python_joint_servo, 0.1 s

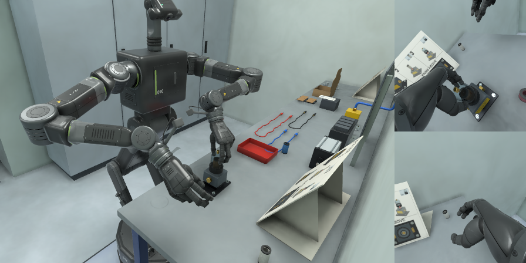R joints 51 72 -58 112 -139 42 -74, 536 -306 1050, 42 59 -69, 81 -59 -1, 48, tips 15 15 124, 24 78 125, 6 78 125, -10 40 66, -22 39 60. L joints 86 16 -96 110 47 -76 81, 417 -62 998, 0 -1 -100, -94 35 0, 41, tips 13 -19 124, 24 -76 125, 5 -74 125, -10 -43 56, -22 -42 51. Torso joints 370. Base. Camera 844 -752 1516, -55 70 -46, 77 64 6
right.servo_j([0.889, 1.261, -1.011, 1.949, -2.420, 0.731, -1.300])
right.gripper.move(0.048)
right.move_thumb(0.015, 0.015, 0.124)
right.move_index(0.024, 0.078, 0.125)
right.move_middle(0.006, 0.078, 0.125)
right.move_ring(-0.010, 0.040, 0.066)
right.move_little(-0.022, 0.039, 0.060)
left.servo_j([1.496, 0.272, -1.678, 1.923, 0.812, -1.329, 1.417])
left.gripper.move(0.041)
left.move_thumb(0.013, -0.019, 0.124)
left.move_index(0.024, -0.076, 0.125)
left.move_middle(0.005, -0.074, 0.125)
left.move_ring(-0.010, -0.043, 0.056)
left.move_little(-0.022, -0.042, 0.051)
torso.move(0.370)
base.move(0.000, 0.000, 0.000)

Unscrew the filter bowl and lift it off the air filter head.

right.servo_j([0.890, 1.260, -1.011, 1.947, -2.418, 0.730, -1.302])
right.move_thumb(0.015, 0.016, 0.124)
right.move_index(0.024, 0.078, 0.126)
right.move_ring(-0.010, 0.041, 0.066)
right.move_little(-0.021, 0.039, 0.060)
left.servo_j([1.454, 0.106, -1.637, 1.818, 0.816, -1.714, 1.848])
left.gripper.move(0.026)
left.move_thumb(0.019, -0.054, 0.113)
left.move_index(0.022, -0.057, 0.121)
left.move_middle(0.006, -0.059, 0.121)
left.move_little(-0.021, -0.042, 0.051)
